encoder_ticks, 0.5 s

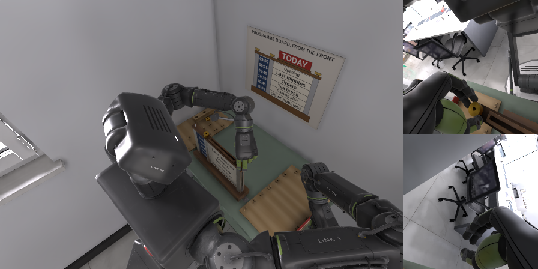R joints 102 45 -129 105 -82 104 -22, 334 -331 139, -38 5 -92, -32 -95 8, 13, tips 15 33 124, 24 61 125, 6 60 125, -10 40 66, -21 39 60. L joints 86 24 -83 100 119 -78 -62, 346 -8 249, 0 0 -100, 72 69 0, 22, tips 16 -29 124, 24 -66 126, 6 -65 125, -10 -42 56, -22 -42 51. Torso joints 425. Base. Camera -33 -295 939, 41 54 -73, 70 -70 -12
3211,2562,579,3246,1115,3236,1794,13,15,33,124,24,61,125,6,60,125,-10,40,66,-21,39,60,3025,2325,1108,3191,3407,1159,1339,22,16,-29,124,24,-66,126,6,-65,125,-10,-42,56,-22,-42,51,425,0,0,2048

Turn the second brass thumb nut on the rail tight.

3212,2563,579,3246,1115,3238,1792,13,15,33,124,24,61,125,6,61,126,-10,40,66,-21,39,60,3133,2455,1004,3434,3116,1452,2050,28,16,-25,124,24,-68,126,6,-68,125,-10,-41,62,-21,-40,56,424,0,0,2048
